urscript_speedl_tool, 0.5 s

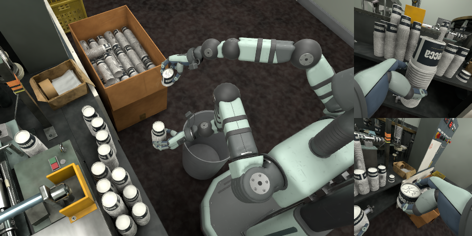R 12 809 639, -33 87 -35, -78 -4 63, 37, tips 13 16 104, 20 66 105, 5 66 105, -9 36 47. L -20 1036 489, -80 43 42, 47 2 88, 57, tips 12 -7 105, 19 -79 107, 6 -75 105, -9 -36 47. Camera 1726, 4 87 49, 100 -5 0

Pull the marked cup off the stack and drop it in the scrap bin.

speedl(in_tool([0.000, 0.001, 0.001, 0.00, 0.00, 0.00]), a=5) # right
rq_move(184) # right
set_thumb([0.000, 0.000, 0.000]) # right
set_index([0.000, 0.000, 0.000]) # right
set_middle([0.000, 0.000, 0.000]) # right
set_ring([0.000, 0.000, 0.000]) # right
speedl(in_tool([-0.009, -0.102, 0.021, 0.62, -0.02, -0.32]), a=5) # left
rq_move(122) # left
set_thumb([0.000, 0.000, 0.000]) # left
set_index([0.000, 0.000, 0.000]) # left
set_middle([0.000, 0.000, 0.000]) # left
set_ring([0.000, 0.000, 0.000]) # left
